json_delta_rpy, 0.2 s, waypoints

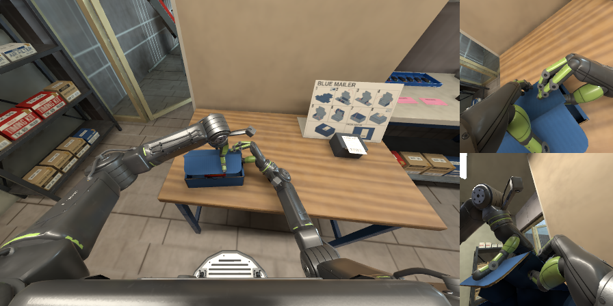R 506 -11 153, 16 98 -11, 64 -2 77, 3, tips 15 28 123, 20 46 124, 4 46 123, -13 46 121, -27 47 108. L 484 25 129, -22 -2 -97, -97 -7 22, 96, tips 16 35 107, 21 -119 116, 4 -122 115, -12 -118 115, -28 -114 95. Base. Head 0 50. Camera 100 0 624, 64 0 -77, 0 -100 0

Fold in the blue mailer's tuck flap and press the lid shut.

{"right": {"position": {"x": -0.8, "y": 0.1, "z": -0.5}, "rotation": {"roll": 0.1, "pitch": 0.3, "yaw": 0.0}, "grip": 0.00, "thumb": {"thumb_x": -1.3, "thumb_y": 32.8, "thumb_z": -13.9}, "index": {"index_x": -1.2, "index_y": -14.1, "index_z": -7.1}, "middle": {"middle_x": 0.8, "middle_y": -10.2, "middle_z": -6.9}, "ring": {"ring_x": 1.4, "ring_y": -5.2, "ring_z": -2.5}, "little": {"little_x": 1.0, "little_y": -1.2, "little_z": -0.6}}, "left": {"position": {"x": 3.5, "y": 1.4, "z": 4.4}, "rotation": {"roll": 0.3, "pitch": -1.0, "yaw": -1.3}, "thumb": {"thumb_x": -0.4, "thumb_y": -3.6, "thumb_z": 2.3}, "index": {"index_x": -0.1, "index_y": 0.2, "index_z": 0.1}, "middle": {"middle_x": 0.0, "middle_y": 0.0, "middle_z": -0.1}, "ring": {"ring_x": -0.1, "ring_y": 0.2, "ring_z": 0.1}, "little": {"little_x": -0.5, "little_y": 0.4, "little_z": -0.1}}}
